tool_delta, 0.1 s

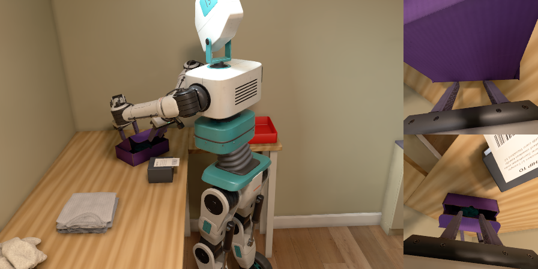R -256 734 1630, -44 79 43, -70 0 -71, 50. L -405 816 1773, 10 96 27, -70 26 -67, 70. Base. Camera 873, -1 41 91, 100 4 0

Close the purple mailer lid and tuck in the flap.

R500500517500501500500 L504499502500501499501
